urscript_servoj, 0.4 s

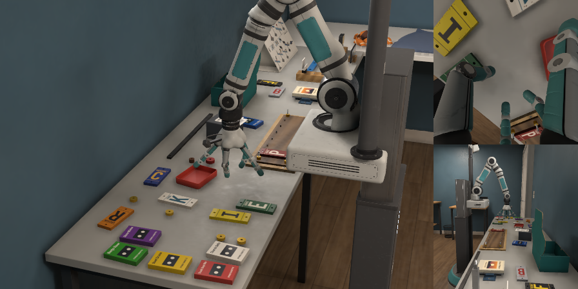R joints -5 21 139 -1 20 94, 397 28 98, 0 -1 -100, 4 -100 1, 70, tips 0 -43 147, 112 -36 130, 26 35 146, -25 35 147, -113 -37 129. Torso joints 733. Base. Camera -225 1868 1078, 31 -85 -42, -94 -34 -1
servoj([-0.0839, 0.3619, 2.4289, -0.0164, 0.3514, 1.6335])
rq_move(142)
set_thumb([0.000, -0.043, 0.147])
set_index([0.112, -0.036, 0.130])
set_middle([0.026, 0.035, 0.146])
set_ring([-0.025, 0.035, 0.147])
set_little([-0.113, -0.037, 0.129])
set_torso([0.733])
set_base([0.000, 0.000, 0.0000])

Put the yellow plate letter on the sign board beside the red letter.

servoj([-0.4043, 0.3826, 2.4281, 0.0077, 0.3295, 1.9108])
set_thumb([0.000, -0.042, 0.147])
set_index([0.113, -0.037, 0.129])
set_middle([0.026, 0.034, 0.146])
set_ring([-0.025, 0.034, 0.147])
set_little([-0.112, -0.036, 0.129])
